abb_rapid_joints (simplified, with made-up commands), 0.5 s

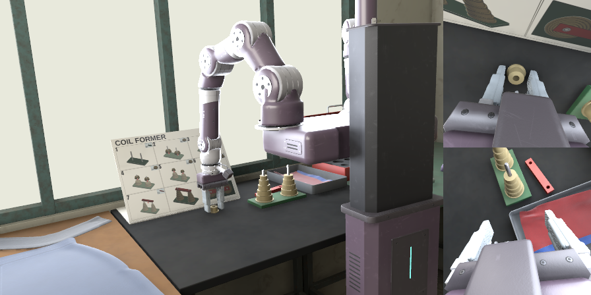R joints 26 51 4 128 -106 -42 -4, 338 -164 149, 6 68 -73, 99 -11 -2, 93. L joints 15 35 59 78 2 6 -12, 366 272 18, 1 0 -100, 8 -100 0, 41. Torso joints 781. Base. Camera -832 747 460, 90 -39 -18, -41 -91 -7
T_ROB_R: MoveAbsJ [25.6,51.2,4.2,128.3,-106.4,-41.6,-3.6], v10, fine, tool0;
T_ROB_R: g_MoveTo 92.5;
T_ROB_L: MoveAbsJ [15.5,35.3,59.3,78.4,1.7,6.5,-12.4], v10, fine, tool0;
T_ROB_L: g_MoveTo 41.0;
Set_torso [781.2];
Set_base [0.0,0.0,0.0];

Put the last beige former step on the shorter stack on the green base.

T_ROB_L: MoveAbsJ [15.5,35.5,59.1,78.2,1.4,6.8,-12.2], v10, fine, tool0;
T_ROB_L: g_MoveTo 1.0;
